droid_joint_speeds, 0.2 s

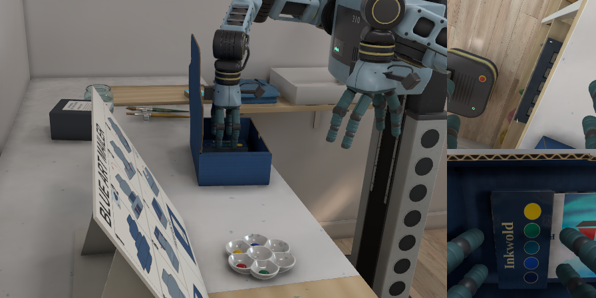R joints 101 -12 -112 60 -68 74 163, 475 111 53, 1 0 -100, 10 100 0, 64, tips 19 -40 131, 19 41 131, -19 41 131, -19 -40 131. L joints 109 107 -87 127 -83 111 41, 295 440 178, -1 3 -100, 94 34 0, 112, tips 18 66 131, 19 -66 131, -19 -66 131, -19 67 131. Torso joints 638. Base. Camera 765 1214 486, -24 -89 -38, -97 24 5

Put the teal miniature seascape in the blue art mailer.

[0.37, 0.28, 0.21, 0.37, 0.14, 0.23, 0.07, 0.43, 0.000, 0.000, 0.000, 0.000, 0.000, 0.000, 0.000, 0.000, 0.000, 0.000, 0.000, 0.000, 0.00, 0.00, 0.00, 0.00, 0.00, 0.00, 0.00, 0.00, 0.000, 0.000, 0.000, 0.000, 0.000, 0.000, 0.000, 0.000, 0.000, 0.000, 0.000, 0.000, 0.000, 0.000, 0.000, 0.00]
